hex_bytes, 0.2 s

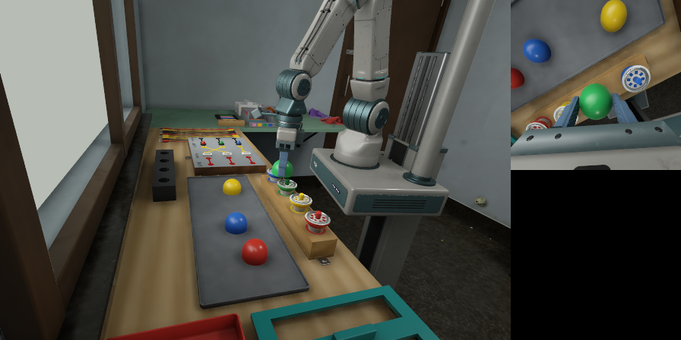R 100 279 699, 0 100 0, 16 0 99, 56. Camera 408, 3 39 92, 100 -8 0

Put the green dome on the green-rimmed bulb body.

74E82C847800800800837
